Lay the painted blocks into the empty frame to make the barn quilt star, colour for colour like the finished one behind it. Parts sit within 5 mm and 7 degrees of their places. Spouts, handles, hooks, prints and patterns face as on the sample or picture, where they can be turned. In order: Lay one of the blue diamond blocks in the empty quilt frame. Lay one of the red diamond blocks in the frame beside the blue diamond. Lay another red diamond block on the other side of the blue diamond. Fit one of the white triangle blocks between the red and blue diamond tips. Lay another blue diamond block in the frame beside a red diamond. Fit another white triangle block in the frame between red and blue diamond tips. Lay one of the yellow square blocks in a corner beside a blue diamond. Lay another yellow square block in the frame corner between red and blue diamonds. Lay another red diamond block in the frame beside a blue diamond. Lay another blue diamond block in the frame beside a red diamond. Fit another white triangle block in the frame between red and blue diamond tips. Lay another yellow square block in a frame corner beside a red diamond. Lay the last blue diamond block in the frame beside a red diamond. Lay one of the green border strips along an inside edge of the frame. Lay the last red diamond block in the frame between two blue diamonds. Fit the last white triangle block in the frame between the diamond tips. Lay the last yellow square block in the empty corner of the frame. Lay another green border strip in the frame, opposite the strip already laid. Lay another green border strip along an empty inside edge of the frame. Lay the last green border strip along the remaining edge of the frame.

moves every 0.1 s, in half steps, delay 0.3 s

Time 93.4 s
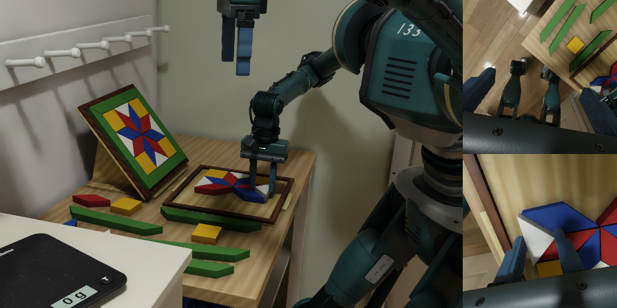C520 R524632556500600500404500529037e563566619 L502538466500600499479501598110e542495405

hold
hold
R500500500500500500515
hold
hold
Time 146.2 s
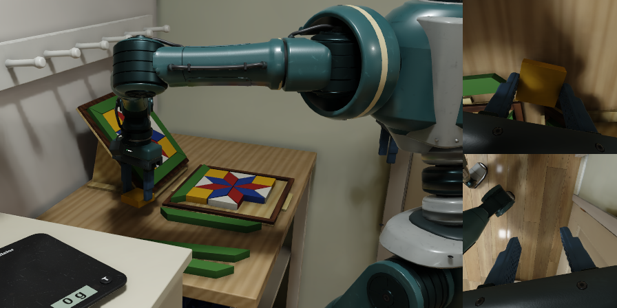C520 R606615574500600500494500600052e679577570 L452626525499600500419499559053e464538459

L619498498499558497500
L619500517499558497500e497504552
L616502537500558500500e499502584
L609504554500558500500
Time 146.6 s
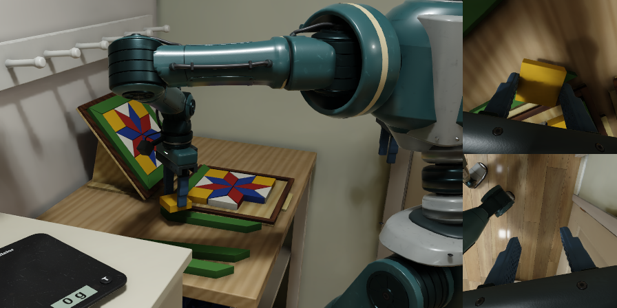C520 R606615574500600500494500600052e679577570 L476624518498600500450500587053e465537452

L601506564500558500500
L590508566501552498500
L574512563501544498500
L550512551501534498500e526506574
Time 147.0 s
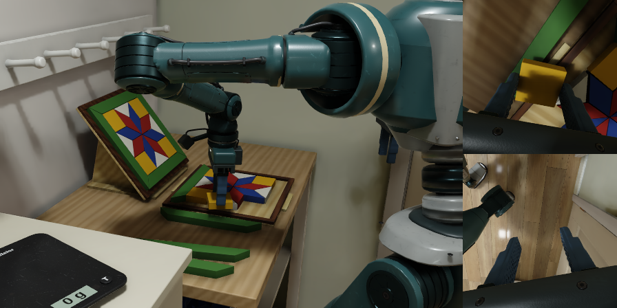C520 R606615574500600500494500600052e680577570 L500624525498600499491501600053e465538468

L528510530500520500500e517504544
L512506515500508500500e508502520
hold
hold
